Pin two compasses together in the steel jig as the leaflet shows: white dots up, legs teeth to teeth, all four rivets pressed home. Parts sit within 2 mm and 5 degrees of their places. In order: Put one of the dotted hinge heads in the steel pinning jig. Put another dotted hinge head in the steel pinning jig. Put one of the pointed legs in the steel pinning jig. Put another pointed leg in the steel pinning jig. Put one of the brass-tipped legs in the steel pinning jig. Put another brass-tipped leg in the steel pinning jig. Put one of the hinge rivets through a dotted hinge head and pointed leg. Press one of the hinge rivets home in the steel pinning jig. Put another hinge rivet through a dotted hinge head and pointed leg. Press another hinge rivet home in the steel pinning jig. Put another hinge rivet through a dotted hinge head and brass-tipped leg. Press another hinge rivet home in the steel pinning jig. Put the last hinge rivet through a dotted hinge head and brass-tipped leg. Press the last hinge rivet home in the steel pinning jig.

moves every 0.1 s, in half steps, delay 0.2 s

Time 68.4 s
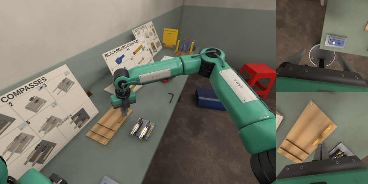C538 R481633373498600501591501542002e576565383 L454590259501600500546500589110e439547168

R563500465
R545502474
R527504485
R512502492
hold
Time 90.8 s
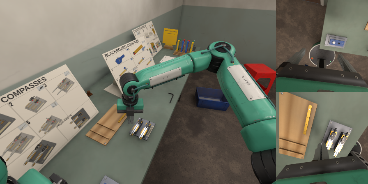C538 R492632360498600498599502512003e586564383 L454590259501600500546500589110e438547168

R561504494499466499500
R535504497499476499500
R516502496500488497500
R506500497501496499500
hold
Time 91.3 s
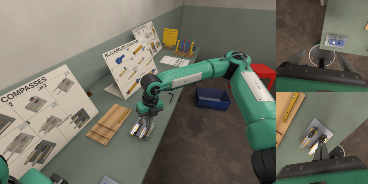C538 R508634359499600496591502540003e599571384 L454590259501600500546500589110e438547168

hold
R500502497
R499504499
R499504499500500503500
R500502497
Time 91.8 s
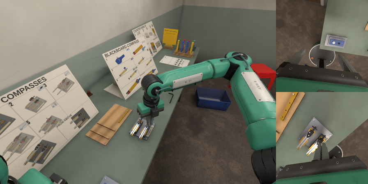C538 R509634359500600497591501542003e599571384 L454590259501600500546500589110e438546168

R502500496
R502500496
R500502497
R500502497
R500502497
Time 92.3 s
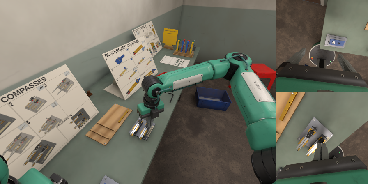C538 R509635359499600496591503542003e600571384 L454590259501600500546500589110e438546168

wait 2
R501502499
hold
R501504499
hold
R501504499
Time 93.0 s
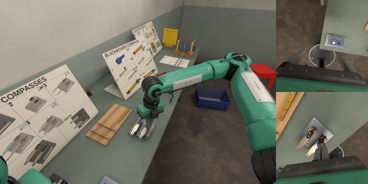C538 R509636359499600496591503542003e599572384 L454590259501600500546500589110e438546168

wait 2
R501500499
R501498499500500497510
R501498499500500497507
R500498497500500500500
hold
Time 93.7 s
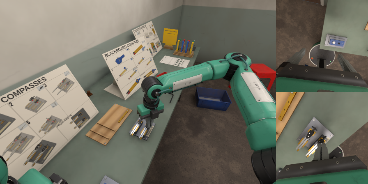C538 R509636359500600496591502542003e599572384 L454590259501600500546500589110e438547168

R501496499
R500492500506500500500
R498488504508500500500
R499488501
hold
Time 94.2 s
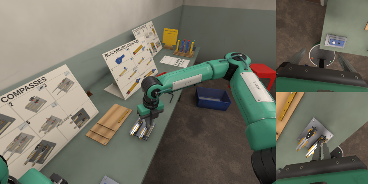C538 R509636359500600499591501542009e599571384 L454590260501600500546500589110e438546168

hold
R501498499500500500491
hold
hold
hold
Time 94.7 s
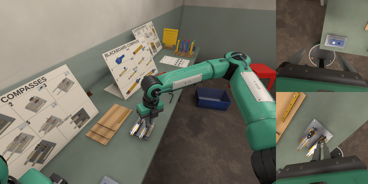C538 R509635360500600500591501542000e599571384 L454590259501600500546500589110e438546168

hold
R500502497
R500506497
R501506499
R501506499
R500508497
